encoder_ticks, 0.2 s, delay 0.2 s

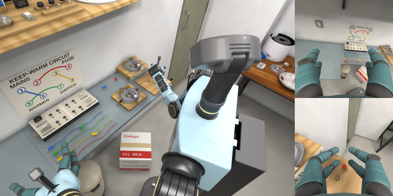R joints 10 1 46 90 -43 -54 136, 373 -659 76, 11 -82 -57, -99 -13 0, 22, tips 19 -19 131, 19 19 131, -19 19 131, -19 -19 131. L joints -2 55 58 141 -86 89 -73, 384 315 487, 81 -37 -46, -35 -93 12, 112, tips 19 66 131, 19 -66 131, -19 -66 131, -19 66 131. Torso joints 874. Base. Camera 124 412 976, 18 -64 -75, -93 -36 8
2157,2057,2570,3072,1553,1435,3601,22,19,-19,131,19,19,131,-19,19,131,-19,-19,131,2022,2679,2705,3657,1065,3056,1220,112,19,66,131,19,-66,131,-19,-66,131,-19,66,131,874,0,0,2048

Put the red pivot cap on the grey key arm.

2161,2058,2573,3042,1539,1452,3625,22,19,-19,131,19,19,131,-19,18,131,-19,-19,131,2022,2679,2705,3657,1065,3056,1220,112,19,66,131,19,-66,131,-19,-66,131,-19,66,131,874,0,0,2048
